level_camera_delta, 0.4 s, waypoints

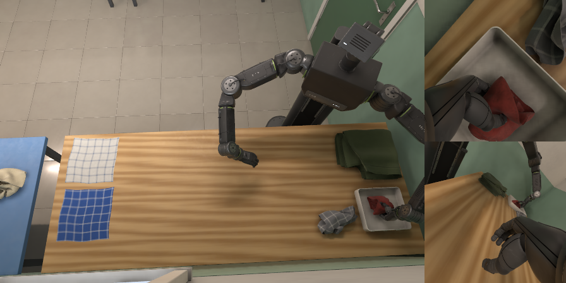R 192 1343 448, 14 99 -2, 98 -14 -13, 35, tips 12 16 105, 18 63 105, 3 63 105, -11 64 102, -23 65 92. L 856 1401 219, -3 69 72, -3 -72 69, 24, tips 12 -21 104, 18 -57 105, 4 -58 105, -11 -58 102, -23 -58 92. Base. Camera 2217, 0 92 38, 100 0 0

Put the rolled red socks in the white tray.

R500500500t500500500i500500500m500500500r500500500l500500500 L501501488473500499515t500511500i500493500m499493500r500492500l500491500 B500500500
